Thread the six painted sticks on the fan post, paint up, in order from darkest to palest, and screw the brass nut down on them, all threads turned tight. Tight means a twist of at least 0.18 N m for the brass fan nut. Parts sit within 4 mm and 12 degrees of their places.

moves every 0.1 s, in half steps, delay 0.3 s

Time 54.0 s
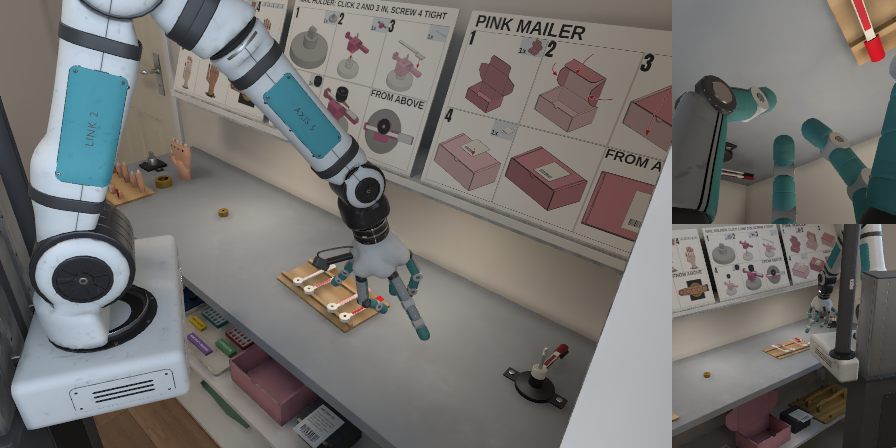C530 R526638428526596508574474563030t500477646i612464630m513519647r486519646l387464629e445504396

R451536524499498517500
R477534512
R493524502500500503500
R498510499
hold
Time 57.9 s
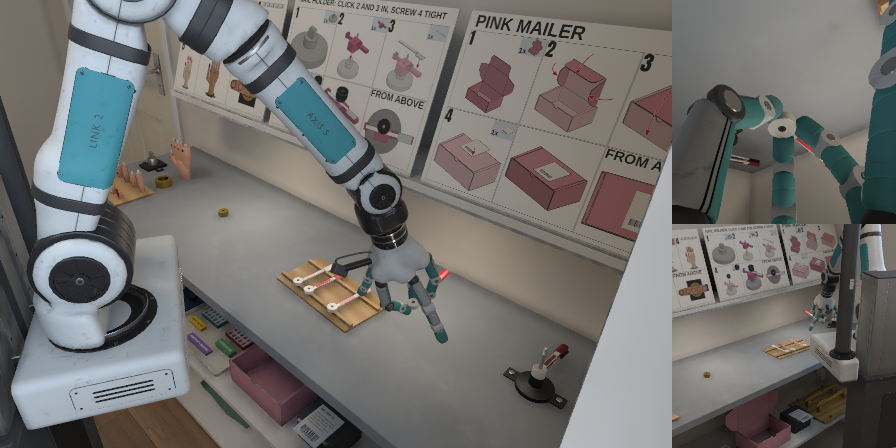C530 R539635421534593510571467562017t500484646i599468641m509513646r489515646l408470644e449505395

R592496452497500516500
R595502452496500523500
R592506452495500525500
R588506454495500525500
R582506459498500521500
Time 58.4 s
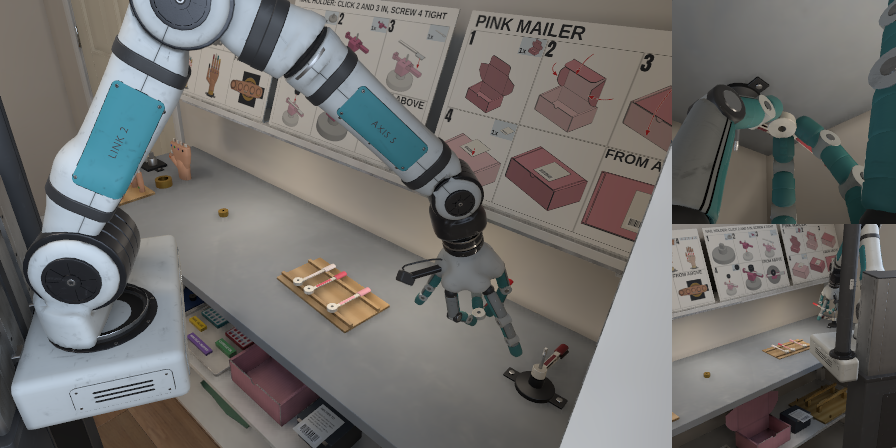C530 R565632409529595509573472563017t500484646i599468641m509513646r489515646l410471645e465512392

R556510471498500514500
R530512483499500507500
R511504493499500502500
R501500498
hold
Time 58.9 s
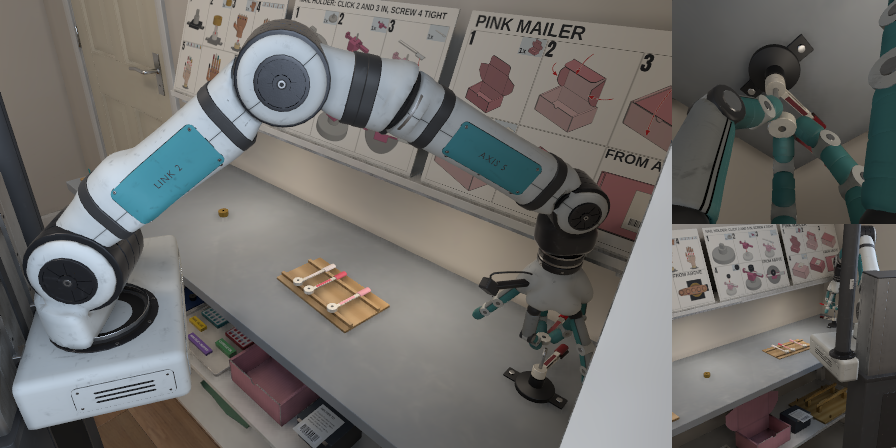C530 R586635399507600506576490564017t500484646i599468641m509513646r489515646l410471645e488531390

hold
hold
hold
Ri501500499m492495495l501500500
R499498502
hold
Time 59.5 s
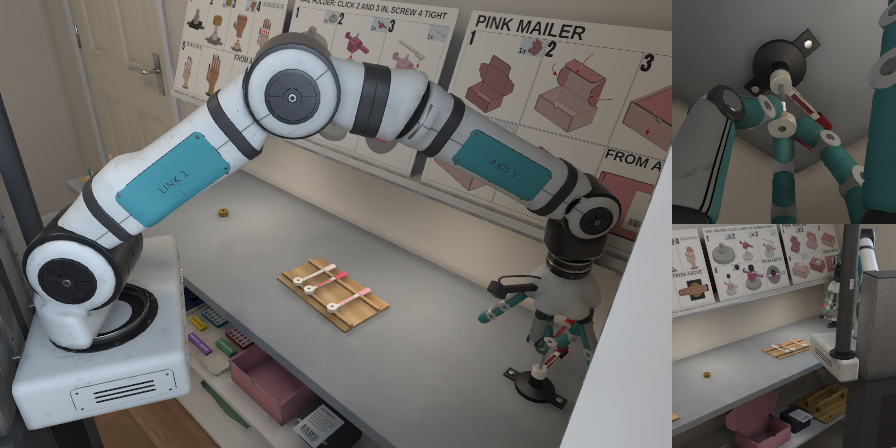C530 R588636398506600506577491564017t500484646i599468641m509513646r489515646l410471645e490534390

R497498500
hold
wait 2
R496502499495500496500
R494506500492500494500
R493508502494500495500t499508496m493495496r509492494
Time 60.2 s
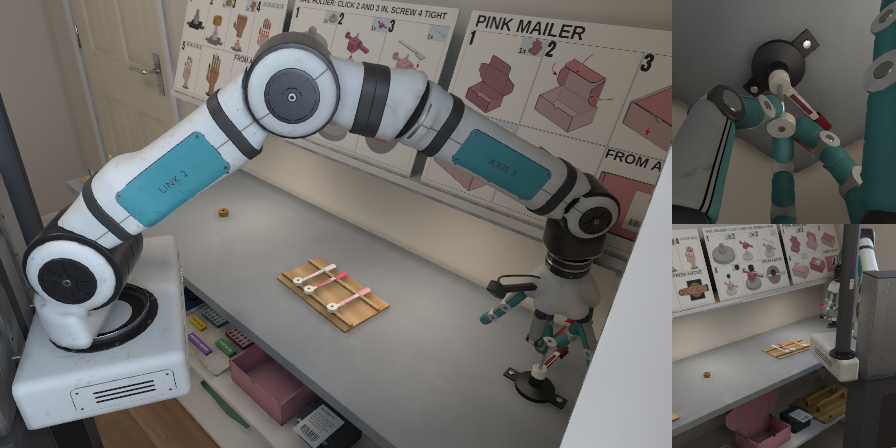C530 R588636398507600506577491564017t500484646i595469643m508513646r488514646l411471645e490534390

R496510502
R498510499
R498508499
R498504499
hold
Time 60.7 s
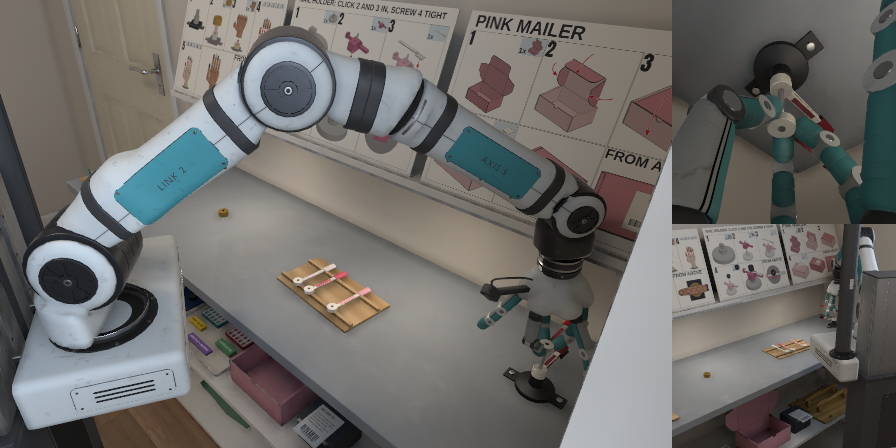C530 R587638398510599502576491564017t500484646i595469643m508513646r489514646l411471645e489532391

hold
R498520499
R498540499
R498542499
R498530499t499506497i503499498m495496497r507494496
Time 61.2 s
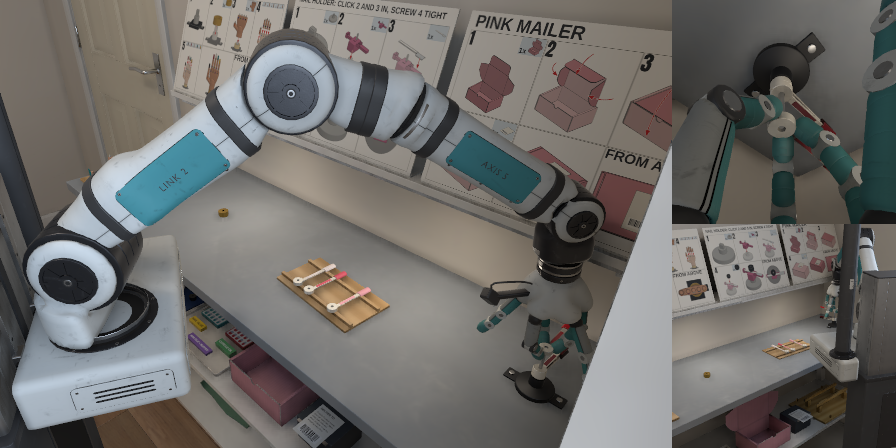C530 R587639398510600502576491564017t500484646i595469643m508513646r489514646l411471645e489533391

R498516499t500502499i501500499m498499499r502498499
R497508500t500499500i501500500m500501500r500501500
hold
Rt500499500i502499499m500501500r500501500
R498498499m500501500
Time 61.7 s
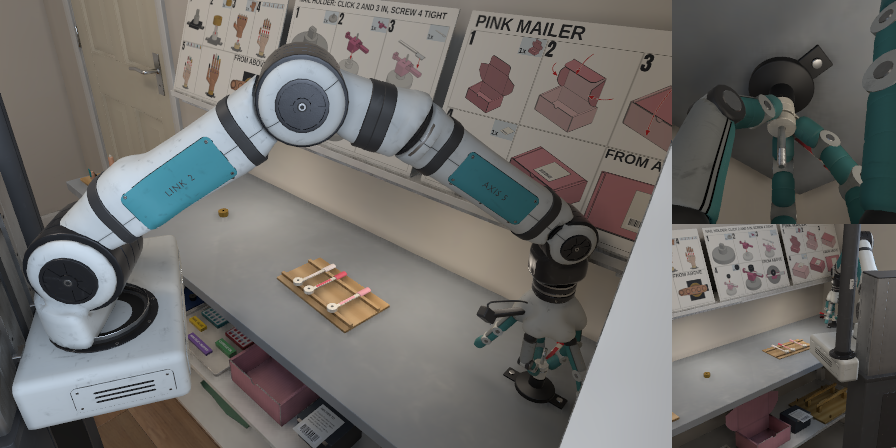C530 R587648398510600502576491564018t500484646i595469643m509513646r488515646l411471645e492536391

Rt500497500i503499498m503504500r499503500l496499498
Rt500495500m504506500r497504500
Rt500496500m503504500
R498494499i509497493r499501500l490497494
R498474499t500499500i508497494r501500500l488496493
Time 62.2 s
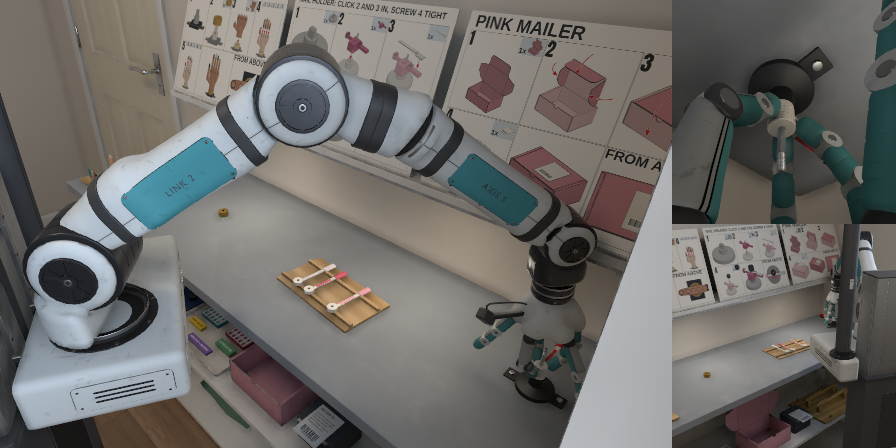C530 R587649398510600502576491564022t500482646i596469643m510515646r487517647l410471644e492537391

R497450500i513496490l488496492
R490428505501500498500t500499500l490497493
R477424512501500496500i507498494l492497493
R447448529503500490500i504499496l494498495
R420478548506500484500i504498496m501500500
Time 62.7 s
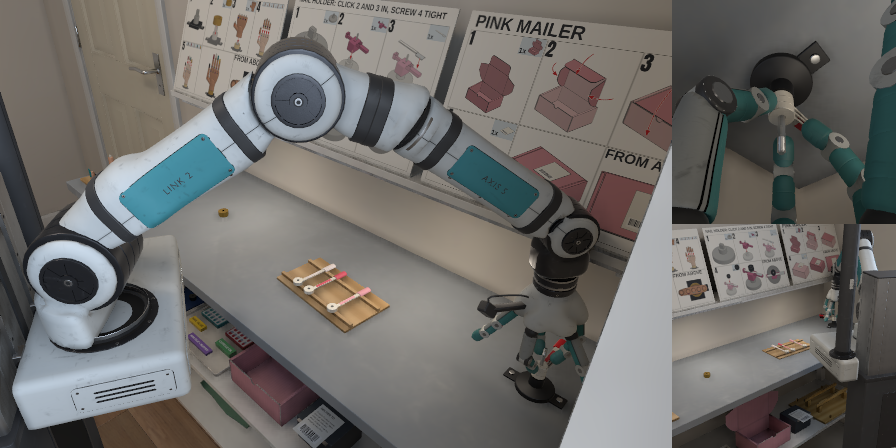C530 R587643398510599502576491564030t500477646i602467638m513519647r486519647l397467637e490534391

R407490558508500481500l498499498
R405492556508500481500
R407494555507500482500i501500499
R407496555509500484500
R407498555507500488500
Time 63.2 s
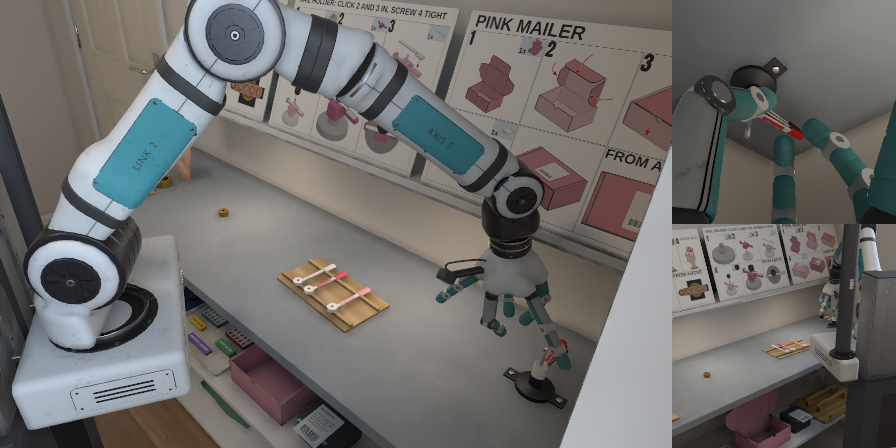C530 R572632408521597506575480563031t500477646i612464630m514519647r486519647l388464630e472517393

R408500553505500491500
R410504555504500495500
R410508555
R410512555502498504500
R411514553500498506500
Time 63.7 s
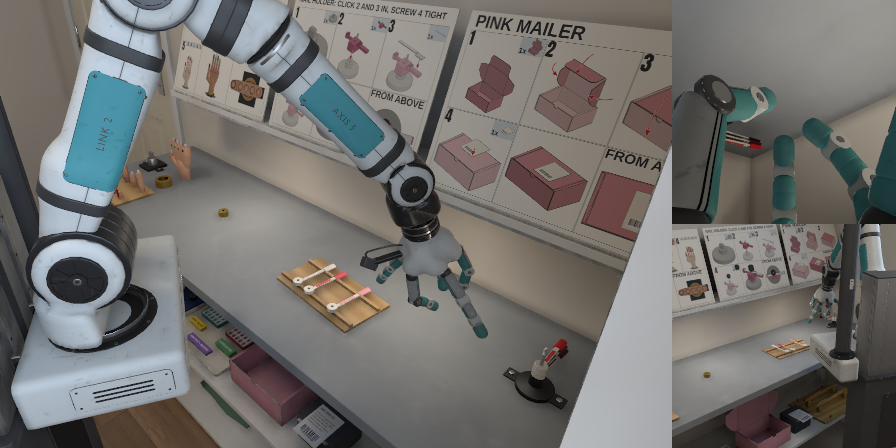C530 R547632423535593512571466561031t500477646i613463629m514519647r486519647l388463629e451506395

R411516553498500512500
R411520553497500516500
R414524553497500519500
R414526553496498520500
R414526553496498523500
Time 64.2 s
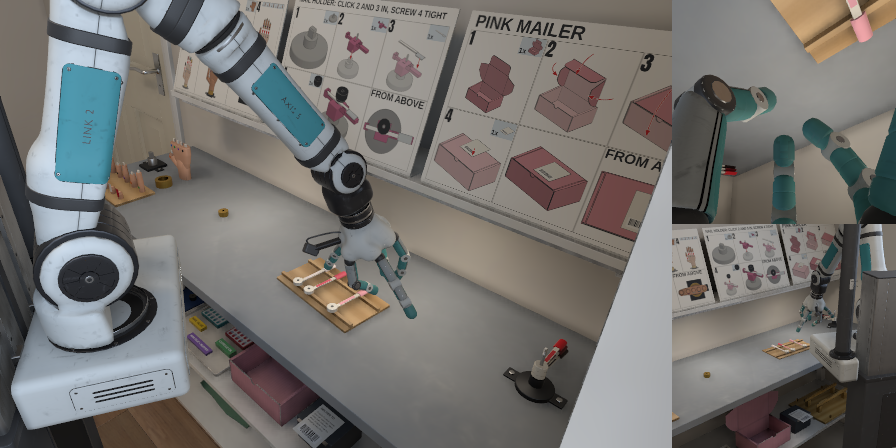C530 R522635438532594512572468562031t500477646i613463629m514519647r486519647l388463629e440503397

R414528553496500523500
R423528548496500520500
R438530539497498516500
R464532524499498510500
R487532510500500506500
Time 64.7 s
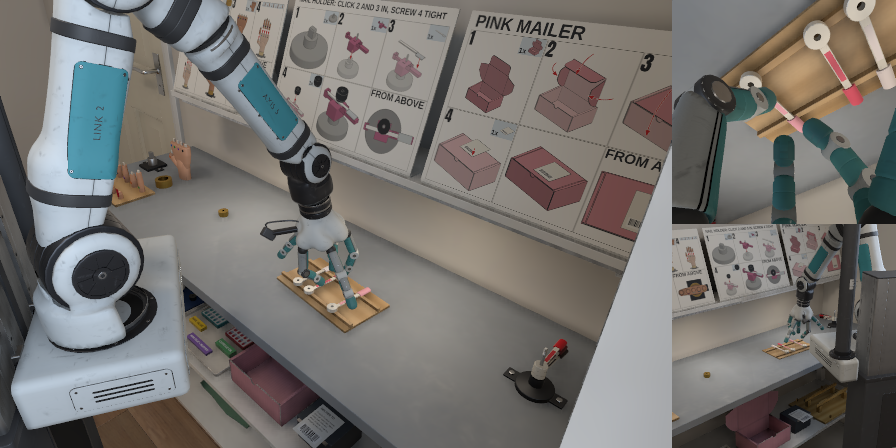C530 R500642451517598508576482563031t500477646i613463629m514519647r486519647l388463629e439504403

R497518500
R498504499
hold
hold
hold
